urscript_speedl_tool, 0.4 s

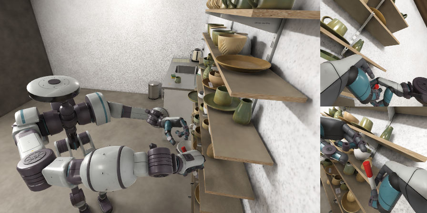R 162 612 499, 26 94 23, 89 -33 33, 3, tips 24 40 133, 27 72 136, 8 55 78. L 100 517 592, 11 18 -98, -88 47 -1, 23, tips 21 -28 153, 22 -89 155, 8 -54 93. Camera 641, 1 50 86, 100 -2 0

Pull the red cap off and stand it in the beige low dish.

speedl(in_tool([0.017, -0.007, 0.002, -0.04, 0.15, 0.03]), a=5) # right
rq_move(255) # right
set_thumb([0.000, -0.013, 0.007]) # right
set_index([-0.003, 0.015, 0.008]) # right
set_middle([0.000, 0.000, 0.000]) # right
speedl(in_tool([-0.021, -0.002, 0.028, 0.00, -0.01, 0.00]), a=5) # left
rq_move(205) # left
set_thumb([0.000, 0.000, 0.000]) # left
set_index([0.000, 0.000, 0.000]) # left
set_middle([0.000, 0.000, 0.000]) # left
